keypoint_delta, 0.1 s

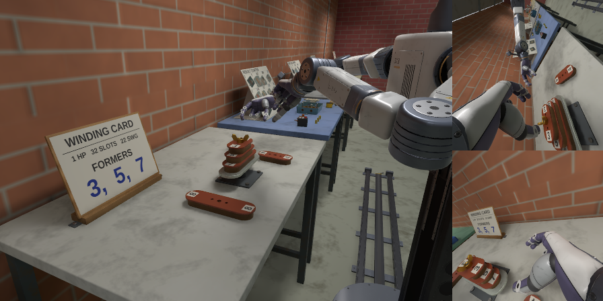R 114 277 1221, -32 57 -76, -92 0 39, 83, tips 15 -2 124, 23 95 126, 6 96 125, -10 40 66, -21 40 59. L 161 197 930, -53 79 32, -22 23 -95, 60, tips 15 -9 125, 24 -84 125, 7 -84 126, -10 -41 66, -21 -39 59. Base. Camera 449, 0 33 94, 100 0 0

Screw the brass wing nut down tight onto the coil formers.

done
